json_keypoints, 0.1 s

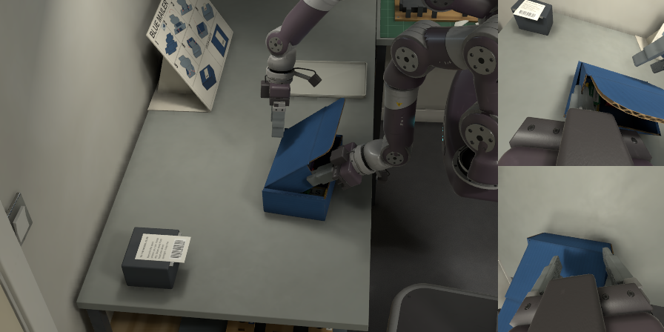R 559 -63 139, 3 27 -96, 28 -93 -25, 80. L 428 96 128, 82 2 -57, 8 -99 8, 2. Base. Camera 159 1285 1321, 25 -69 -68, -96 -28 -7
{"right": {"points": [555.4, -94.6, 255.0, 544.9, -16.2, 151.7, 573.0, -109.2, 126.9]}, "left": {"points": [329.0, 93.7, 195.6, 428.7, 85.0, 128.5, 426.9, 106.7, 126.6]}, "base": [0.0, 0.0, 0.000]}

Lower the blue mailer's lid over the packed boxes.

{"right": {"points": [561.8, -57.1, 237.6, 545.0, 30.2, 142.7, 579.2, -57.7, 108.7]}, "left": {"points": [329.6, 94.0, 195.3, 428.9, 85.9, 127.7, 427.3, 105.8, 125.9]}, "base": [0.0, 0.1, 0.000]}
